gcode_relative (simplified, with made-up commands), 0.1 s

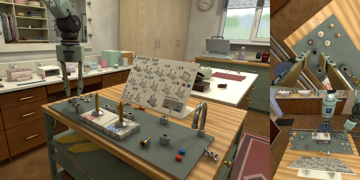R 825 127 955, -1 -1 -100, 70 -72 0, 42. Camera 323 -681 1257, 75 59 -30, 63 -78 4

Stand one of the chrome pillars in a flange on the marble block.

G91 G1 X0.3 Y0.5 Z-0.6
